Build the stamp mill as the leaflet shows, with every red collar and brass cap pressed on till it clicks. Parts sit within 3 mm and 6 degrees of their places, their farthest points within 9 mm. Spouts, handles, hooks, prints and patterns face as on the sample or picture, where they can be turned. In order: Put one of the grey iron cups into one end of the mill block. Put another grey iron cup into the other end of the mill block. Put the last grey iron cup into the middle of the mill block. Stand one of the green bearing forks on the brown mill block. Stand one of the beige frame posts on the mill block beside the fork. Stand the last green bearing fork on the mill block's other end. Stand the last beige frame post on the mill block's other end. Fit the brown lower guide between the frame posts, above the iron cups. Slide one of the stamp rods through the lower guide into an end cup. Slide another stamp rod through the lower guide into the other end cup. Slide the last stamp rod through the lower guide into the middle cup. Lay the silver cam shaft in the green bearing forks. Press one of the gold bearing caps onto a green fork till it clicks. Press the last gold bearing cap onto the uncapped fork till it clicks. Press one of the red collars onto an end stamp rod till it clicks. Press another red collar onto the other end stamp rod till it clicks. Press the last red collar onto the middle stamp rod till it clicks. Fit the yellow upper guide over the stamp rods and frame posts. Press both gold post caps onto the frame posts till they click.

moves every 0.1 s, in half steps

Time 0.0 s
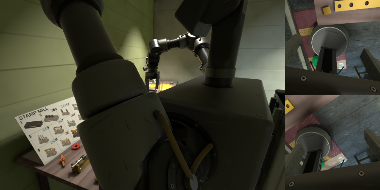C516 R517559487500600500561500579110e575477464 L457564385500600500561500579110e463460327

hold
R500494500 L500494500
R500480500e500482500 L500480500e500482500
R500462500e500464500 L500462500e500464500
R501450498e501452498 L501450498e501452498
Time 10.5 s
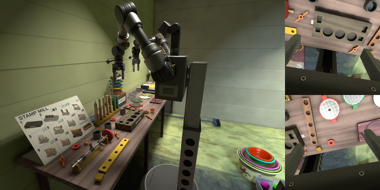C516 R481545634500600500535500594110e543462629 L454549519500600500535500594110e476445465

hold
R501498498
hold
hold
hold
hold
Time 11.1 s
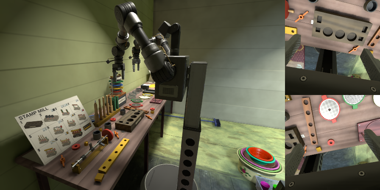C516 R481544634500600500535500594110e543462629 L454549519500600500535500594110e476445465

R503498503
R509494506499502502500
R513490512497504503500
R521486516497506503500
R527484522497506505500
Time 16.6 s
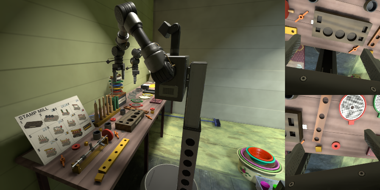C516 R479571607500600500500500600110e530483637 L454549519500600500535500594110e476445465

hold
R491516487500492500464 L498526493500496500464e470518494
R479534472500484500500 L494556482500490500500e446534492
R465552453500474500500 L486584467500482500500e422556483
R455562443502468501500 L479598455500476500500e408574474
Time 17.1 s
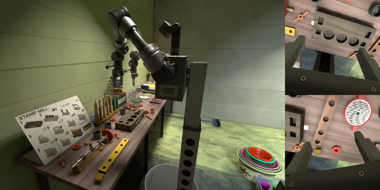C516 R475578600500600500486500599074e523486634 L452561515500600500526500596087e466452463

R452570438502464501500 L476606448500472500500e405586467
R452570438500464500500 L477604444500468500500e407596461
R454570438499464502500 L476600444500466500500e416602457
R456570439499464502500 L473600447500468500500e425606455
R456572439499464502500 L465600453500468500500e439604463
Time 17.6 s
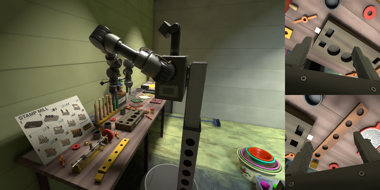C516 R462597584500600500455500589074e503496621 L446588501501600500498500600074e443477453

R456574441500464500500 L458602462499466502500e447610465
R455578443500464500500 L450604477499466502500
R459578446499466502500 L449604491500468500500
R468578456499468502500 L454600502500472500500
R475574469499470502500 L463594509499478502500
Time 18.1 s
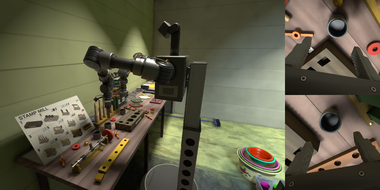C516 R452617570500600500430500571074e489511606 L433615497501600499470501595074e434503450

R485558479500476500500 L477574510501486502500
R494542490500484500500e487524478 L488552507
R499520496 L497526503
L502508501
hold
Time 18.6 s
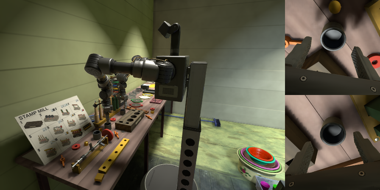C516 R451625568500600500423500564074e486517601 L431625498500600500466500594074e432513452

L499498502500498500500
hold
L500500500500500500500
R500502500 L501502498
R499516502 L500516500
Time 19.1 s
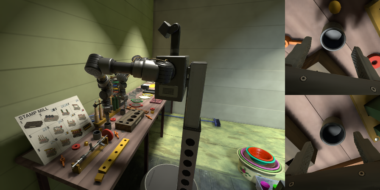C516 R450625568500600500423500564074e486517601 L431625498500600500466500594074e432513452

R499532502 L499532502
R498544501 L499544502
R498546501 L500546500
R499538502e500540500 L500536500e498542499
R500526500e505534505 L502524501e500536494
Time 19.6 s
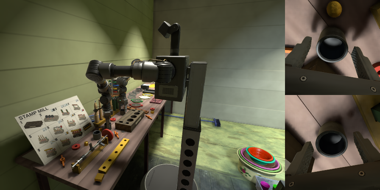C516 R450635569500600500423500564074e486526600 L430635498500600500466500594074e432522454

R500512500e505522505 L502512501
Re503506503
hold
R502500501500500500467 L500500500500500500467
hold
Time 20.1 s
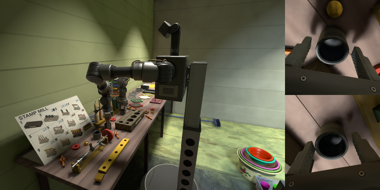C516 R450636569500600500423500564061e486529601 L431636498500600500466500594067e432525453

hold
hold
hold
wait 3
L502476501500504500500
L508450502500508500500
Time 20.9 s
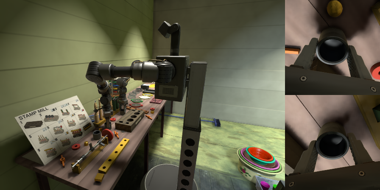C516 R450636569500600500423500564053e486529601 L431634498500600500467500595053e432524453

L521422508500516500500
L539408510500522500500
L560412516500526500500
L577426520500526500500
L591446524500526500500
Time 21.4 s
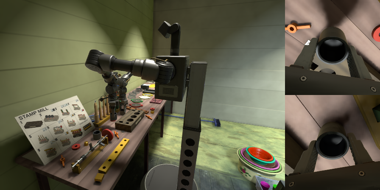C516 R450636569500600500423500564053e486529601 L445614502500600500487500599053e433508454

L597460526500526500500
L602478527500526500500
L602492527498526499500e520494574
L592514526499524498500e523512578
L579530521501522498500
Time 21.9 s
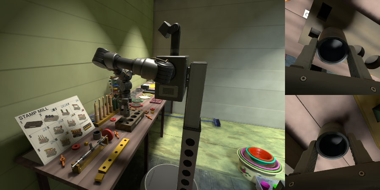C516 R450636569500600500423500564053e486529601 L469612509500600500510500600053e438505470

L550538513500516500500
L526532505500512500500
L508518500
hold
L500498500
hold
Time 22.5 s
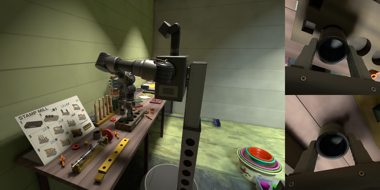C516 R450636569500600500423500564053e486529601 L475618510500600500517500599053e439512477

L500498500
L500508500
L501516498500502500500
L501520498
L500520500
L502526501
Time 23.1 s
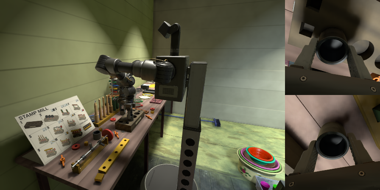C516 R450636569500600500423500564053e486529601 L475623510500600500518500598053e439516477

L500530500
L500528500
L500520500500500500513
L500510500
hold
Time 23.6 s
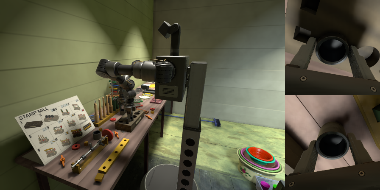C516 R450636569500600500423500564053e486529601 L474629510500600500518500598065e439521477

hold
L502500499
hold
hold
hold
R501484498 L500476500
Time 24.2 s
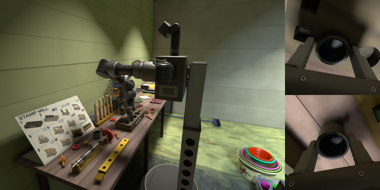C516 R450636569500600500423500564053e486529601 L475629510500600500518500598066e439522477

R503466497500502500500 L497450497500496500500
R510446492499508502500 L483428487500486500500
R521432485500512500500 L466422470500476500500e487424447
R533430476500512500500 L444434452500470500500e482432421
R541434470500512500500 L427452441500466500508e480452402
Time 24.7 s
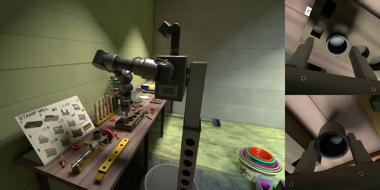C516 R454624566500600500428500569053e488520604 L468613504500600500503500600066e437506467

R549444463500514500500 L416472434500466500500e480472389
R554452460501514498500 L413484431500466500500e485482391
R559460458500514500500 L413494431500466500500e491492400
R561466456500512500500 L415500432500466500500e494512399
R564476455500512500500 L413506431499468502500e496528400
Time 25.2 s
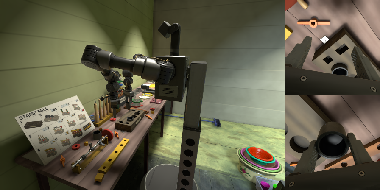C516 R468612556499600500437499578053e488513605 L445609487500600500472500596074e433503439

R564484453501514498500 L415514432499468502500
R564498453499514498500 L417524432500466500500
R561510456498512499500e485514469 L419532437500466500500
R553524464500512500500e483522469 L428546444498468501500
R538530475500510500500e486526474 L440554453499472502500
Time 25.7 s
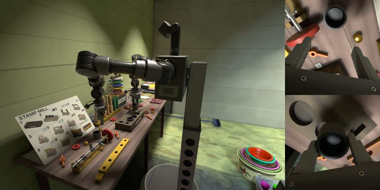C516 R484613545499600501447499584053e485515598 L424616471500600500445500584074e433511422

R523530485501506498500 L462552471499478502500
R510522492501504498500 L481540485499484502500
R504512499 L495522497
hold
hold
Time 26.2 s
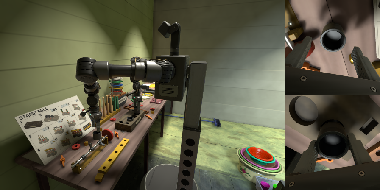C516 R487619543500600501450499586053e483520595 L419625466500600500436500577074e433517420

R500496500499500502500
hold
hold
R500506500 L501510502
R500516500 L501522504e498526499
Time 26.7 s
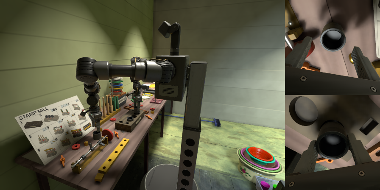C516 R487619543499600501450499586053e483520595 L419625466500600500436500577074e433518421

R500520500e499510502 L501532502e501540498
R500520500e500516500 L500536500501498498500
R500524500e500522500 L500536500
R500530500500500500500 L500530500
R500528500 L502524501
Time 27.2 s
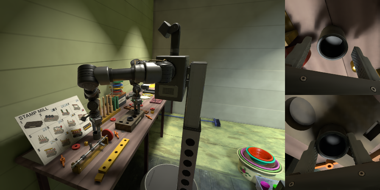C516 R487626543500600500450499586053e483526595 L419634467501600500435500576074e433526422

R500518500 L500516500
R500508500
hold
hold
R502502501500500500513 L500500500500500500467
hold
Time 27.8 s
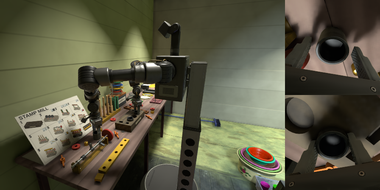C516 R486629543500600500450500586053e484529595 L419636467501600500435500576074e433527422

hold
hold
R500500500
hold
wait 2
R500478500 L501472502500502500500
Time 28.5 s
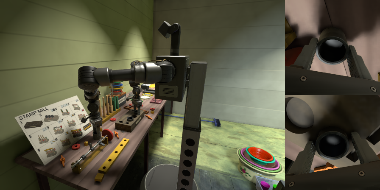C516 R487629543500600500450500586066e484529595 L419636467501600500435501576053e433527422

R498452501 L505442505500504500500
R489428510502492499500 L513410514501508502500
R478416521505482497500 L528396526499510502500
R462416535507478498500e511414513 L548404546500512500500
R448428546507476498488e516422519 L564426562500512500500
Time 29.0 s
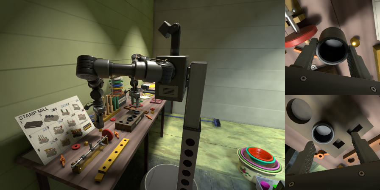C516 R481610548501600504440498580066e485513597 L426615473500600500442500581053e433514421

R436438553507476498500e518434519 L575446576500512500500
R431444556505476495500 L580460579500512500500
R428450560505476495500 L584472580501510498500
R428454562507476496500 L586478581501510498500
R428458560507476496500 L586484581500512500500
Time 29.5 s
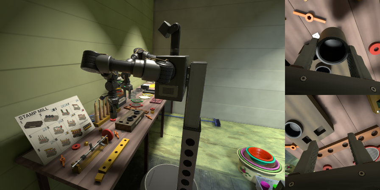C516 R462597563504599510424497564054e489500601 L447607494500600500450500587053e432508440

R426462561507478496500 L584488582500512500500e511488608
R423468563505478495500e499472479 L584492582500512500500
R421474564507476496500 L586496583500512500500
R421484564507476496500 L584504580500510500500
R423498563505476495500 L583516578500510500500
